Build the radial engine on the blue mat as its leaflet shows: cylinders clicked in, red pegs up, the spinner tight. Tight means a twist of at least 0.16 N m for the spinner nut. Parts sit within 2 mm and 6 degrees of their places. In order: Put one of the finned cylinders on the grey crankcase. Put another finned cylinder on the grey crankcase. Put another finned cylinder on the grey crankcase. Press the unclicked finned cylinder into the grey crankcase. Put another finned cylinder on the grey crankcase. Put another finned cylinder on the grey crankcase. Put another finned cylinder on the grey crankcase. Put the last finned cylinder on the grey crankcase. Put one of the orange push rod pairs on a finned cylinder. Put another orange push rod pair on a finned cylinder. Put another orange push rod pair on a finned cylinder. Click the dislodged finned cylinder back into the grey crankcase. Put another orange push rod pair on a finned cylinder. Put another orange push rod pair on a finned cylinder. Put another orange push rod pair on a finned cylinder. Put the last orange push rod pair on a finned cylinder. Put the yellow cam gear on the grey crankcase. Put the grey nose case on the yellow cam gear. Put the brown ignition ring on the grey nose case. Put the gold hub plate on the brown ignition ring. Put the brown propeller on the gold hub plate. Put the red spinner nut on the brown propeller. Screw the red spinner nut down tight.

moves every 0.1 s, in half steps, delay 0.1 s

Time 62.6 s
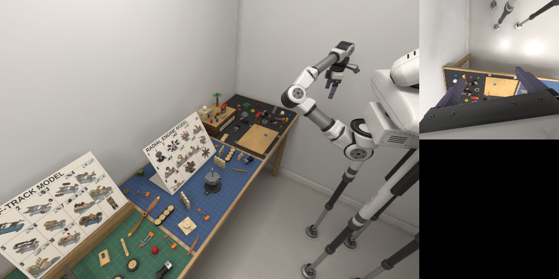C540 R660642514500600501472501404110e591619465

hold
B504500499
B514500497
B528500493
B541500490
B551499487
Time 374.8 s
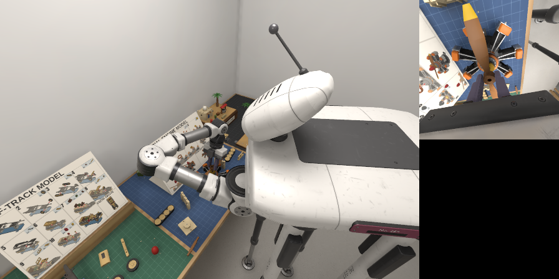C540 R495701433483596479580501440025e442631382

R500510500
R501510497
R500510500
R500510500
R500514500
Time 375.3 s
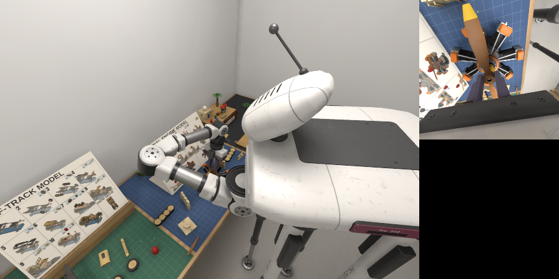C540 R495702433483596479580501440025e442632383

R500500500
hold
hold
hold
hold
hold
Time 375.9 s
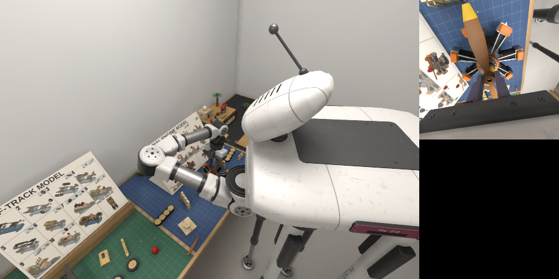C540 R495702433483596479580501440025e442632382

R499500498
hold
R499502498497498499500
hold
R499502498500500500500
hold
R500502500
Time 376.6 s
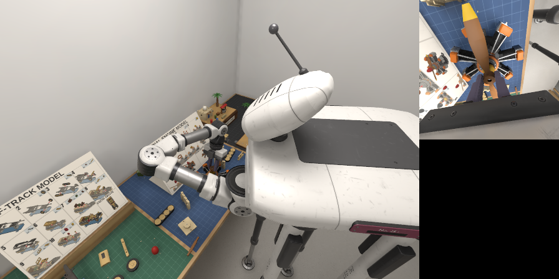C540 R495702433484596478580500441025e442632382

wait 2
R498502501
hold
R497502499
hold
R499504498
R499506498
R499508498
R499512498
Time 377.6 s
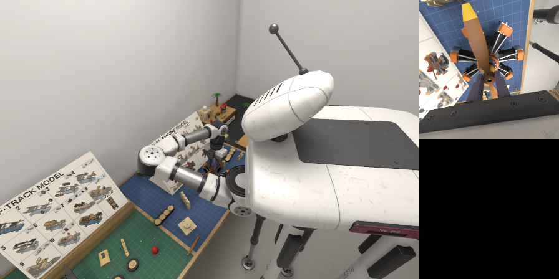C540 R495702433484596478580500441025e442632382

R499516498
R500500500
hold
hold
hold
